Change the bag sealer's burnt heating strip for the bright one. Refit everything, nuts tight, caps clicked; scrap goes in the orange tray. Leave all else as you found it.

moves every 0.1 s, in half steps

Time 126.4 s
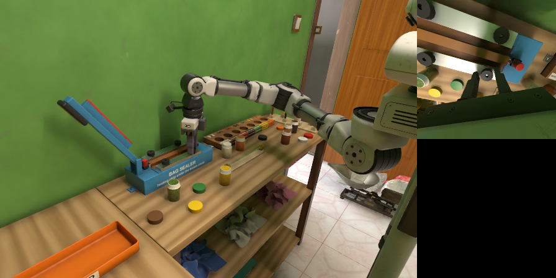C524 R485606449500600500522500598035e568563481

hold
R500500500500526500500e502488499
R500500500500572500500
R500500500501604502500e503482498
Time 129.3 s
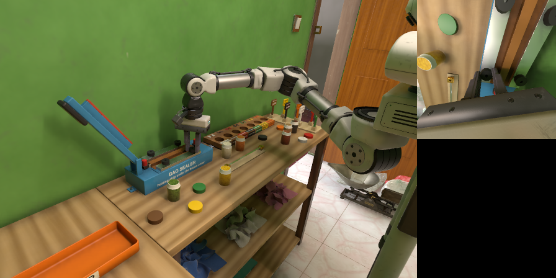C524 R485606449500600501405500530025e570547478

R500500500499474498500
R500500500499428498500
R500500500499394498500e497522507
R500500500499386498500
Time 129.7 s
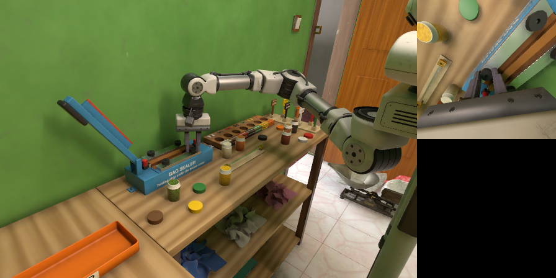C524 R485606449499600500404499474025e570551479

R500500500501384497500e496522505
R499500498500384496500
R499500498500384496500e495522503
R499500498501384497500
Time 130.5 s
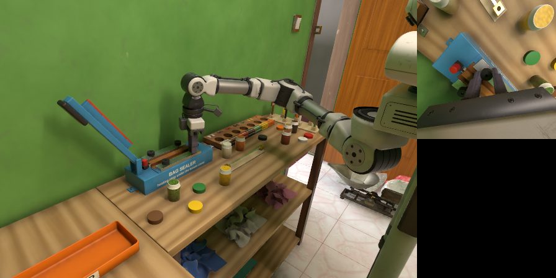C524 R485605449499600500542500409025e569560481

R499500498499384498500e493514500
R499500498499384498500
R498500497499384498500e496514500
R498500497501384497500
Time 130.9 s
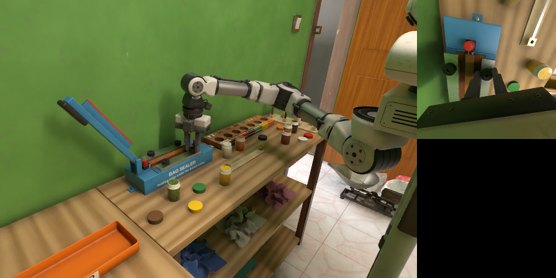C524 R485605449499600500597500474025e568563481

R498500497501384497500e495510499
R499500498498384497500e498486497
R499500498498384497500e501480497
R499500498499384498500
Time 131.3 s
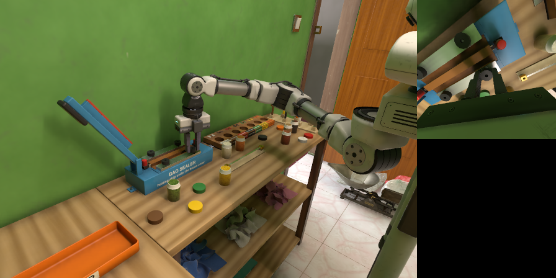C524 R485605449500600500582500557025e568562481

R499500498499384498500e495506499
R499500498501384497500
R499500498501410497500
R499500498500456500500
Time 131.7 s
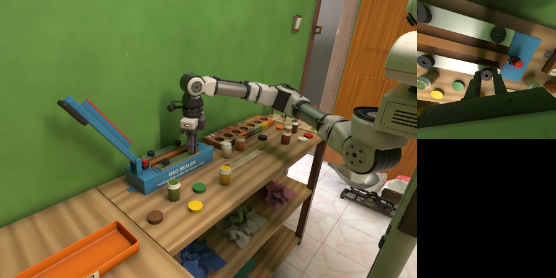C524 R485605449501600500524500597025e567565481

R499500498500488500500
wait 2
R499500498500500500510
R499500498500500500509
hold
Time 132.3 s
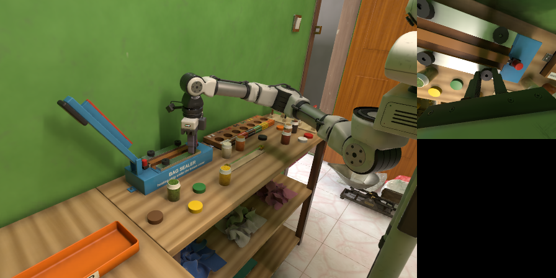C524 R485605449500600500521500598031e567565481

hold
hold
hold
R500500500500526500500e502488499
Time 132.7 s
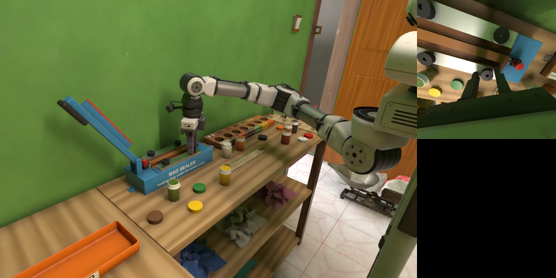C524 R485605449501600500524500597034e567565481

R500500500501572502500
R500500500501604502500e504486500
R500500500499614503500
R500500500501616502500e504486500
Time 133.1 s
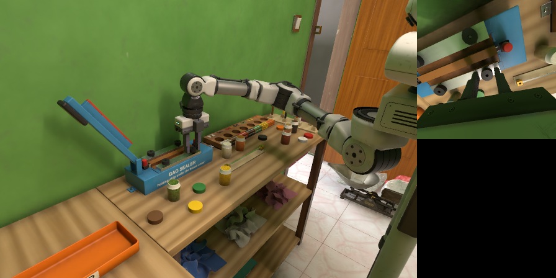C524 R485605449500600500584500554034e568562481

R500500500501616502500
R500500500501616502500e503480498
R501500502499616503500
R501500502499616503500e506482499
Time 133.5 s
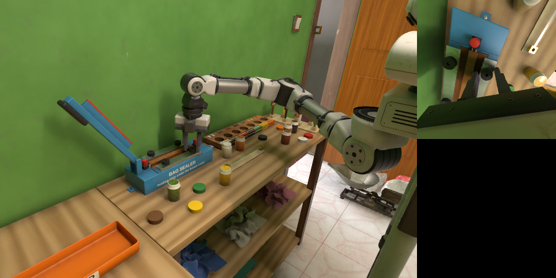C524 R485605449499600500595500470034e569559480

R500500500501616502500
R500500500501616502500e502478496
R500500500501616502500
R501500502499616503500e502480496
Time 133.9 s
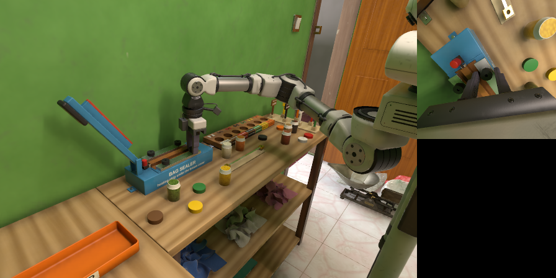C524 R485605449500600500538500407034e570555480

R500500500499616503500e506472494
R500498500501616502500
R500498500501616502500e500478493
R498500501499616503500e502474492
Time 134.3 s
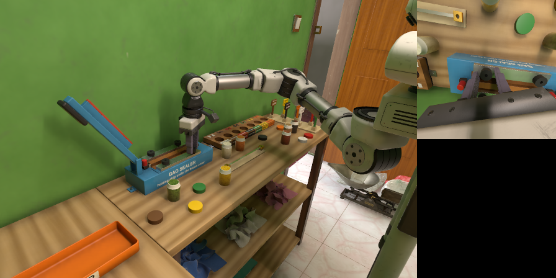C524 R485605449500600501453500412034e570549478

R500500500499616503500
R501500502499614503500e501504502
R500500500501614502500
R500502500501616502500e498504501
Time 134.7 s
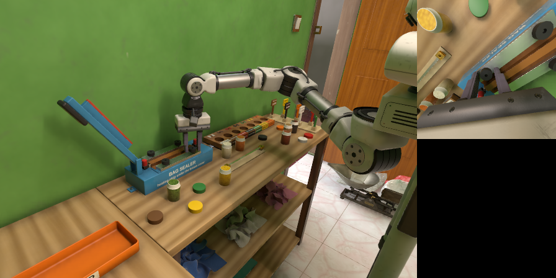C524 R485605449500600501402500479034e570547478

R500498500501616502500
R500500500499590503487
R500500500501544502500
hold
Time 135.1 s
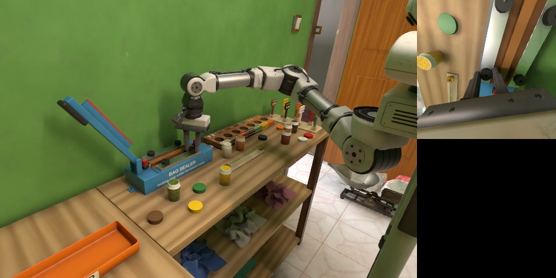C524 R485605449500600501405500531025e570547477

hold
hold
hold
R498500501498474501496
R498500501499428498500
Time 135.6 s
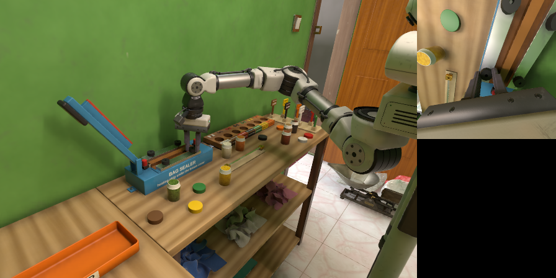C524 R485605449500600500401500516025e571547478

R497500499499394498500
R499500498499384498500e497526507
R499500498499382498500
R500500500499382498500e496522505
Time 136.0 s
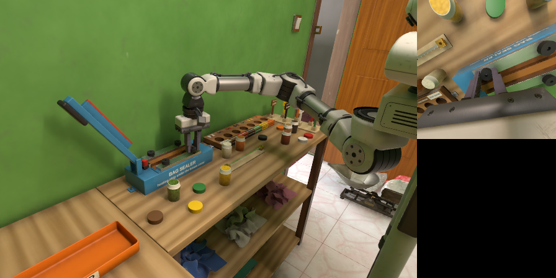C524 R485605449499600500424500436025e570553479

R500500500501384497500
R500500500501384497500e495520503
R499500498501384497500
R499500498501384497500e494518501
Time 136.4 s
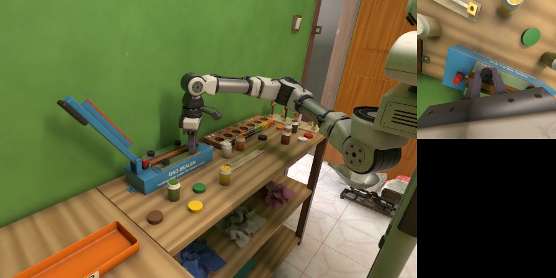C524 R485605449499600500500500400025e569558480

R500500500501384497500
R500500500499384498500e496512500
R500500500499384498500
R500500500499384498500e496512500
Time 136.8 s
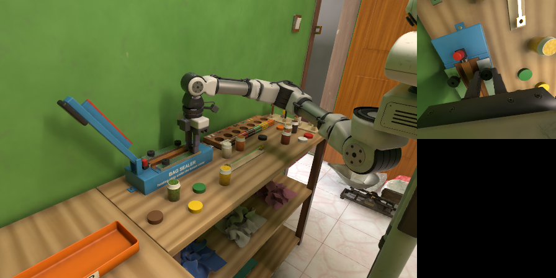C524 R485605449499600500577500436025e569562481

R500500500501384497500
R500500500501384497500e496514500
R498500501501384497500
R498500501498384497500e501484497
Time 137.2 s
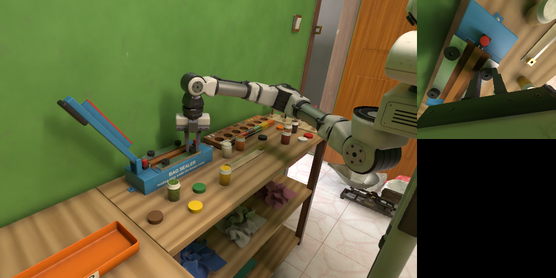C524 R485605449500600500598500518025e568565481

R498500501499386498500e503476498
R498500501502386499500
R498500501502384499500e495506499
R497500499501384497500
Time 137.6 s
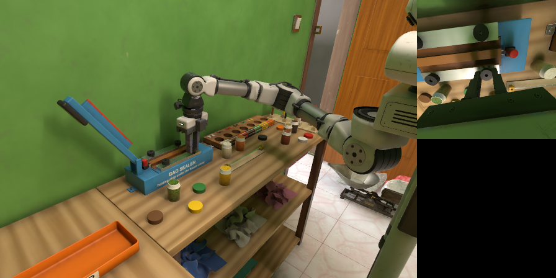C524 R485605449500600500550500587025e568563481

R497500499499410498500
R497500499500456500500
hold
hold
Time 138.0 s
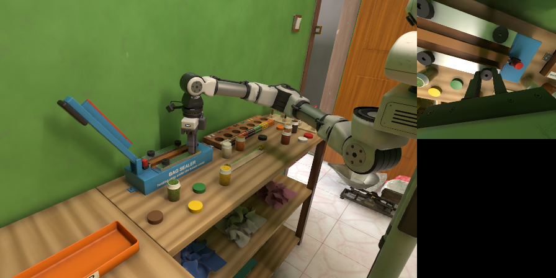C524 R485605449501600500522500598025e567565481

R497500499500500500510
hold
hold
hold
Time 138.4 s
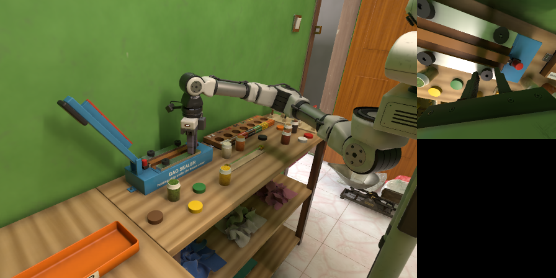C524 R485605449501600500521500598035e567565480

hold
hold
R500500500501508502500
R500500500501548502500e505490501
R501500502499592503500
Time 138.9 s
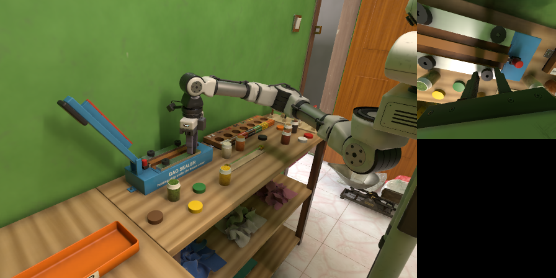C524 R485605449500600500536500593035e567564481

R500500500499612503500e504484500
R500502500501616502500
R500500500501616502500e503482498
R500498500499616503500
